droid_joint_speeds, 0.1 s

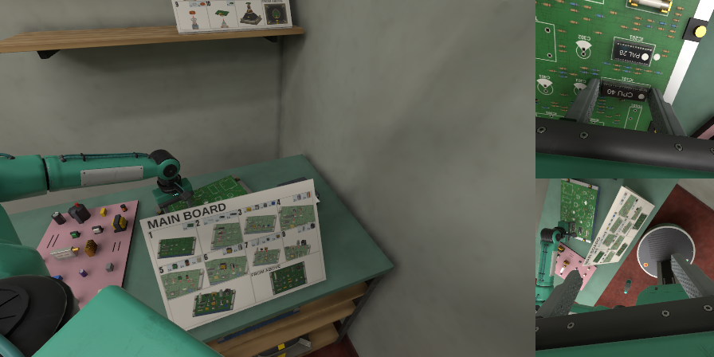R joints 146 5 -94 61 -38 103 -111, 459 76 1499, 8 18 -98, -4 -98 -19, 110. L joints 76 82 -100 99 83 -68 -97, 475 555 828, 0 1 -100, -89 45 1, 61. Torso joints 642. Base. Camera 130 42 1443, 68 35 -65, 45 -89 0

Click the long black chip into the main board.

[0.00, 0.00, 0.00, -0.01, 0.00, 0.00, 0.00, 0.00, 0.03, 0.02, 0.04, 0.03, 0.01, -0.07, 0.00, 0.45, -0.001, 0.000, 0.000, 0.00]
